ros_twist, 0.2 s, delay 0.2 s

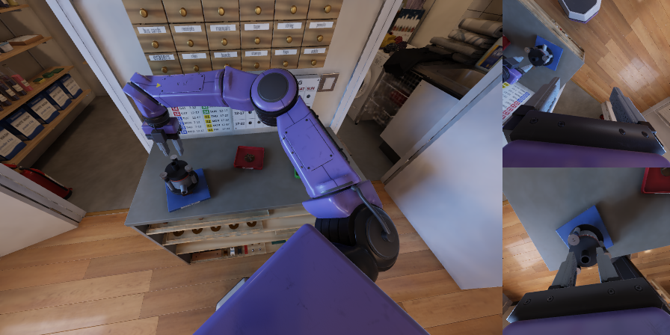R 608 -110 213, 0 1 -100, -60 -80 0, 38. L 540 171 484, 0 0 -100, 0 100 0, 94. Base. Head -40 50. Camera 109 -49 631, 49 -41 -77, -64 -77 0

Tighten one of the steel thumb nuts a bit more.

right_twist: {linear: {x: -0.044, y: -0.011, z: -0.005}, angular: {x: 0.00, y: -0.01, z: 2.19}}
right_gripper: {position: 0.038}
left_twist: {linear: {x: 0.000, y: 0.000, z: 0.000}, angular: {x: 0.00, y: 0.00, z: 0.00}}
left_gripper: {position: 0.094}
cmd_vel: {linear: {x: 0.000, y: 0.000}, angular: {z: 0.00}}
head: {pan: 0.00, tilt: 0.00}
